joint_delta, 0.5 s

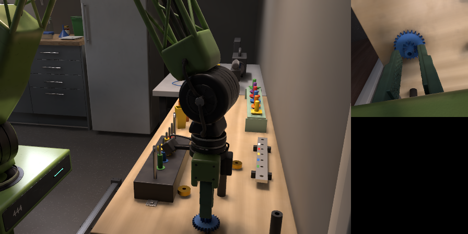R joints 13 28 124 0 28 -12, 669 -137 28, 0 0 -100, 0 100 0, 26. Torso joints 544. Base. Camera 718 -699 426, -18 93 -33, 98 19 0

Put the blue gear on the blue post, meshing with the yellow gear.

R500507504500488500500 B500500500
